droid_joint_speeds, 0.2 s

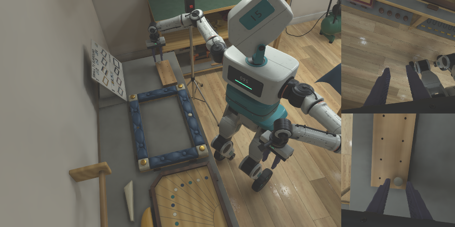R joints 68 118 -89 72 -74 76 -109, 112 -755 70, 0 0 -100, 87 -49 1, 38. L joints 91 74 -71 128 102 -105 51, 332 309 177, 0 0 -100, -8 -100 0, 38. Torso joints 343. Base. Camera 964 506 1242, -37 -53 -76, -74 67 -10

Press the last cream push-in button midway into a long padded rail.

[0.03, -0.04, -0.17, 0.00, 0.03, -0.15, -0.01, 0.70, 0.00, 0.01, 0.00, 0.00, 0.00, 0.00, 0.00, 0.70, 0.000, 0.000, 0.000, 0.00]
